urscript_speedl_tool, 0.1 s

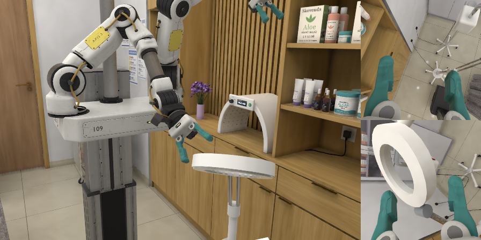R 45 263 719, 44 48 -76, -68 73 6, 72. L 320 -94 1075, 51 76 -41, -77 20 -60, 72. Camera 1520, 0 25 97, 100 -1 0

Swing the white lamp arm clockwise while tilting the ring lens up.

speedl(in_tool([-0.002, 0.007, -0.166, -0.48, -0.30, -0.03]), a=5) # right
rq_move(0) # right
speedl(in_tool([-0.002, 0.001, -0.003, 0.00, 0.00, 0.00]), a=5) # left
rq_move(0) # left
